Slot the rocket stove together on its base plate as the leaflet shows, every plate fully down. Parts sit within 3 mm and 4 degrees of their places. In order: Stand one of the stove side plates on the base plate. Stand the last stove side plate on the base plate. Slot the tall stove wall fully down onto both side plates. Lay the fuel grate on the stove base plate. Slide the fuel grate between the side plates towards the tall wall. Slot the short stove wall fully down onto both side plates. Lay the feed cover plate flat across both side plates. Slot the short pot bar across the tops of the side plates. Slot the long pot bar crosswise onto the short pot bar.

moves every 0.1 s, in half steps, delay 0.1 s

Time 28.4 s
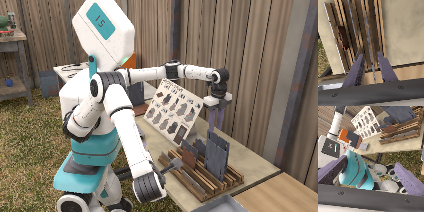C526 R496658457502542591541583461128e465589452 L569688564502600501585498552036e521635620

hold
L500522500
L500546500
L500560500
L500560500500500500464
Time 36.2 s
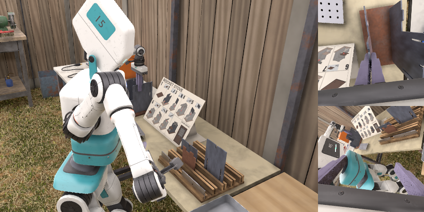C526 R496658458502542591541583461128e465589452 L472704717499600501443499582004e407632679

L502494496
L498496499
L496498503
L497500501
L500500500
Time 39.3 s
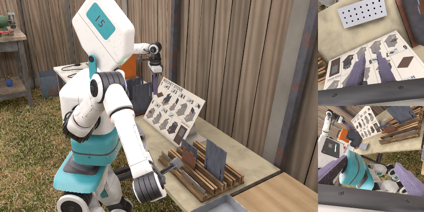C526 R496658457502542591541583461128e465589452 L500687663500600500477500597030e430632687

L550500404498520499500
L549500406498520499500
L549500406498522499500
L550502404498524499500
L550502404500524500500e635554462
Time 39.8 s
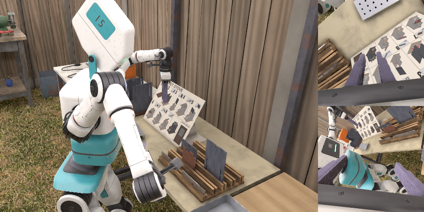C526 R496658457502542591541583461128e465589452 L514687637500600500498500600030e464646687

L552500405500524500500e622528452
L552498405498526499500e609504443
L550498404498528499500e593486444
L550500404498528499500e583474442
Re498500499 L550500404498528499500e574464438
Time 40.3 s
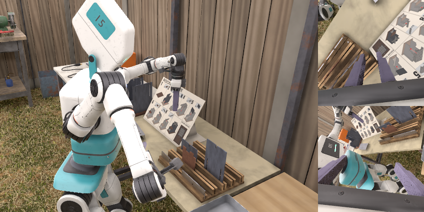C526 R496658457502542591541583461128e465589452 L528687611499600500522500597030e494647672

Re498500499 L550500404498530499500e567458434
L552500405499532497500e559456431
L551500407499532497500e557468423
L551500407498532499500e552482418
L552502405498532499500e548494412
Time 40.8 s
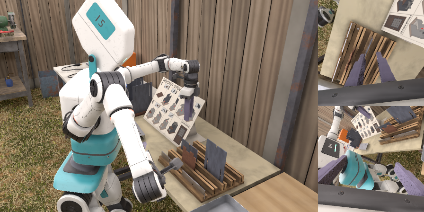C526 R496658457502542591541583461128e465589452 L542687585499600501550500587030e511637651

L553504406498532499500
L553504406496532498500
L553506406496530498500
L553508406498530499500
L553508406498530499500
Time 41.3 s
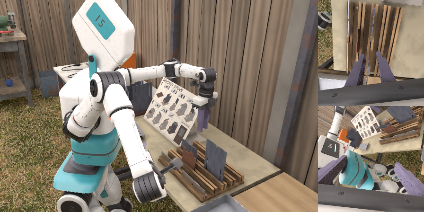C526 R496658457502542591541583461128e465589452 L557688559499600501573500569030e521636623

L552508409498530499500
L546506422498526499500
L535506439496520498500
L520504467
L509502491
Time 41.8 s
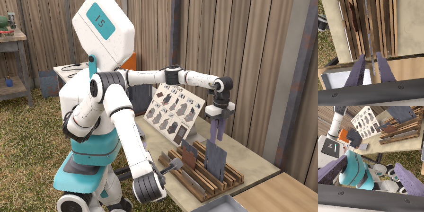C526 R496658457502542591541583461128e465589452 L567689541499600500585501553030e520635599

hold
hold
L501524498500502500500
L500546500
L500558500
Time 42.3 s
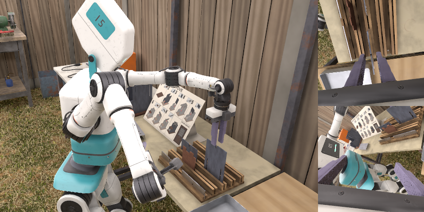C526 R496658457502542591541583461128e465589452 L567694541499600500586501552030e521637599

L502556501501500498470
L500544500
L500530500
L500516500
hold
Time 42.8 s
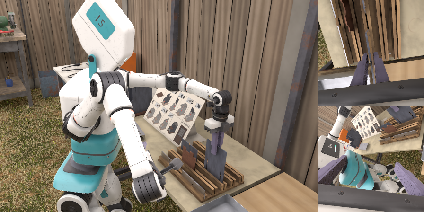C526 R496658457502542591541583461128e465589452 L567705541500600500585500552004e521643600

hold
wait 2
L500478500
L500456500
L501432498
L499416502
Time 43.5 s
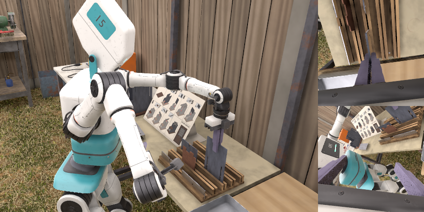C526 R496658457502542591541583461128e465589452 L568697541500600500586500552004e521639599

L496404509
L490404522
L480418546
L472436569e498466583
L463460587e493464607
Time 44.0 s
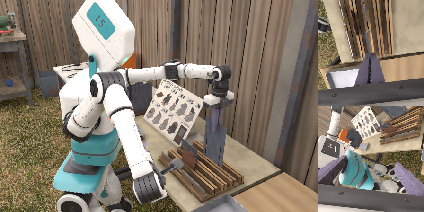C526 R496658457502542591541583461128e465589452 L564676550501600500586499552004e520628609

L456480597e486472617
L455496600e481490615
L456508598e478508607
L456514597e471514603
L458516597e464516600
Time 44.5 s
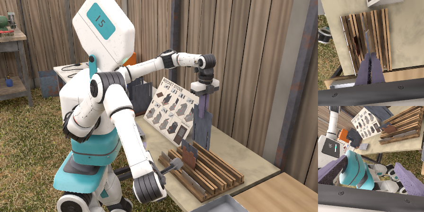C526 R496658457502542591541583461128e465589452 L552676577501600500586499552004e514626640

L456516598e457518595
L454514598e450518591
L453514595e444518586
L451510594
L448508595
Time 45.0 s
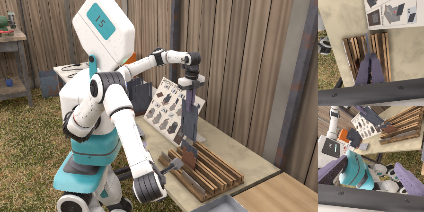C526 R496658457502542591541583461128e465589452 L539681603501600500586500552004e500631665

L448504595
L447502592
L444498591
L442494590
L440490589
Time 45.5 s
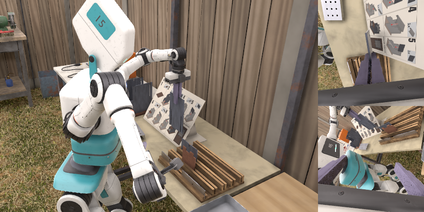C526 R496658457502542591541583461128e465589452 L524682629501600500586500552004e476638682

L439486586
L442482581
L457482559
L475486535500498500500
L484488524
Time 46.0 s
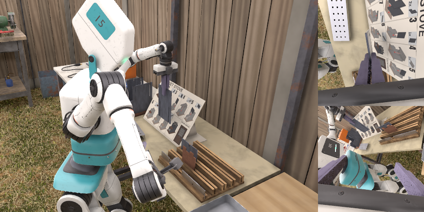C526 R496658457502542591541583461128e465589452 L511679647500600500585500552004e456643689

L485488522
Re501500498 L484488524e477496502
L484486524e473492501
L482486525502500501500e473494501
Re499500502 L474478541e453484502
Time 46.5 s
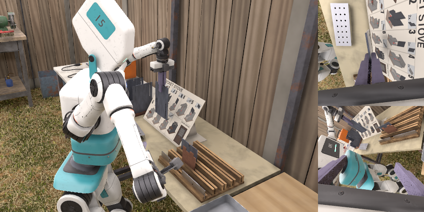C526 R496658457502542591541583461128e465588451 L506677654500600500585500552004e449643689

L459468563e425474500
L452454577500498500500e417462494
L453444580e422454487
L456440579e429448482
L459436578503498499500e438442477
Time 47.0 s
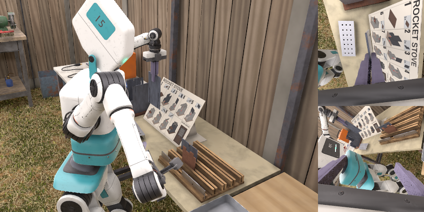C526 R496658457502542591541583461128e465589452 L494666674500600499585500553004e428632687

L461432577e448440473
L463432578502498501500e463438471
L467434579502498501500e474438470
L470434581e485438471
L475442586501498498500e498436471
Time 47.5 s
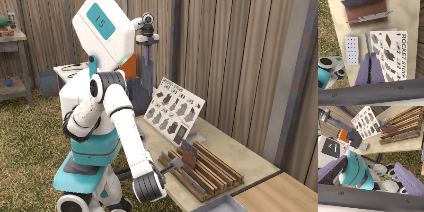C526 R496658457502542591541583461128e465589452 L485648695500600500584500554004e420615679

L481452591e514434471
L491470598502498501500e533438473
L497490605e551454486
L500510606502498501500e559476497
L503524606503498499500e567496512
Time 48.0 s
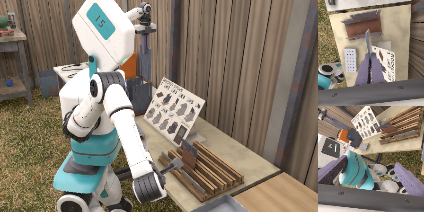C526 R496658457502542591541583461128e465589452 L482643722500600499583500555004e430602675

L505528593e568514519
L504528575502498501500
L502520547
hold
hold
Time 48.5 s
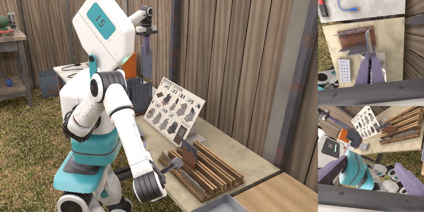C526 R496658458502542591541583461128e465589452 L483649739501600500583500556004e444606679

hold
L498496499
hold
L499498497
L500510496
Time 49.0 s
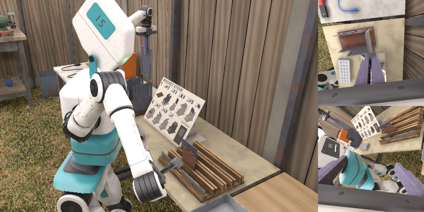C526 R496658458502542591541583461128e465589452 L483650739500600500583500556004e444606679

L500520496502498501500
L500522496
L499518497
L499516497
L499518497
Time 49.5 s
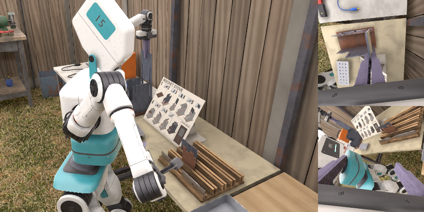C526 R496658457502542591541583461128e465589452 L483656739499600500582500557004e439608680

L498528504498502499500
L494536508497500496500
L490542513495500496500
L489546515494500495500
L490548515494500495500
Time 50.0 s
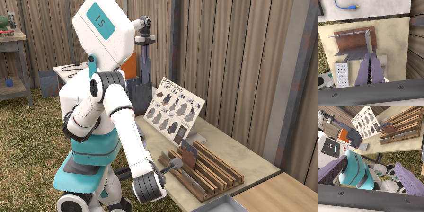C526 R496658457502542591541583461128e465589452 L481668741502600496582500557004e437614683

L491546514495500496500
L493536510
L496526505498500499500
L499516502
L501512498
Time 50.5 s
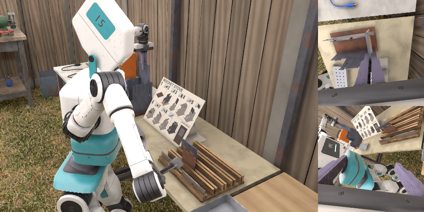C526 R496658457502542591541583461128e465589452 L479679744504600493582501557004e437620685

L501508498
L501506498501500498500
L502502496
L503496493
L507494490
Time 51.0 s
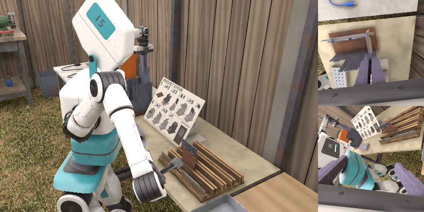C526 R496658458502542591541583461128e465589452 L480681743504600493582500557004e435620685

L507494490
L506496492
L504496491502500501500
L507498490505500503500
L509500486509500504500
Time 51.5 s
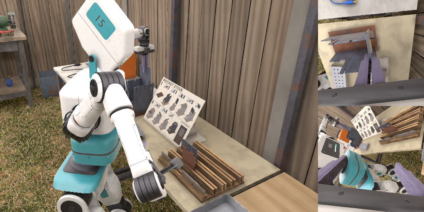C526 R496658457502542591541583461128e465589452 L481681741503600495582500557004e434618684

L509506486508500506500
L509518491506500505500
L507538494
L504558495
L507578494
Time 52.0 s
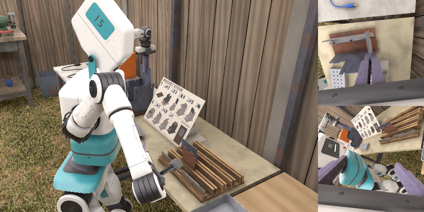C526 R495658457502541591541583462128e465589452 L482683739500600501582499557004e431617683

L507584494
L507592494
L508590493
L507586494
L502506505
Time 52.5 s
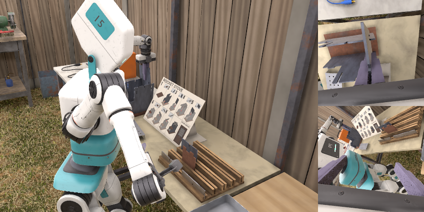C526 R496658457502541591541583462128e465589451 L482694739500600501582499557004e431620684

R502498505
hold
hold
hold
L502496501
L502484501
